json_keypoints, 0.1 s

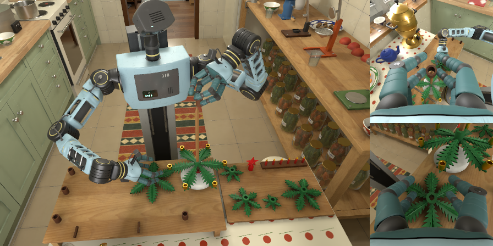R 454 -98 143, -26 78 -57, 95 32 0, 63, tips 19 -39 131, 19 40 131, -19 40 131, -19 -40 131. L 482 75 481, 27 -77 -57, -94 -33 0, 15, tips 19 16 131, 19 -16 131, -19 -17 131, -19 17 131. Base. Camera 1089 -117 948, -72 18 -67, 26 97 -2
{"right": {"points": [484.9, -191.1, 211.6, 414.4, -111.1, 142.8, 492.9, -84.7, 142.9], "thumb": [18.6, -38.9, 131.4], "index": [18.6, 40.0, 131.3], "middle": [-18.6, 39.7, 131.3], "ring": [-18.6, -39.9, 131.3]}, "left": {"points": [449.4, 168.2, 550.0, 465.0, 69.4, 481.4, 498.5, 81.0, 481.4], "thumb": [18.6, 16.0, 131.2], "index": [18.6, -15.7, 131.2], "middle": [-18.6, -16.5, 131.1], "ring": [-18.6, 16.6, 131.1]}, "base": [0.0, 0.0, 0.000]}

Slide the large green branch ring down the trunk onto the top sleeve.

{"right": {"points": [486.9, -192.9, 192.8, 425.2, -109.9, 124.0, 486.0, -89.4, 124.0], "thumb": [18.6, -27.7, 131.4], "index": [18.6, 28.1, 131.3], "middle": [-18.6, 27.8, 131.2], "ring": [-18.6, -28.0, 131.3]}, "left": {"points": [449.8, 161.7, 532.6, 466.1, 62.3, 465.1, 499.8, 73.9, 465.5], "thumb": [18.6, 15.9, 131.4], "index": [18.6, -16.0, 131.2], "middle": [-18.6, -8.7, 128.3], "ring": [-18.6, 8.8, 128.3]}, "base": [-0.2, -0.1, 0.000]}
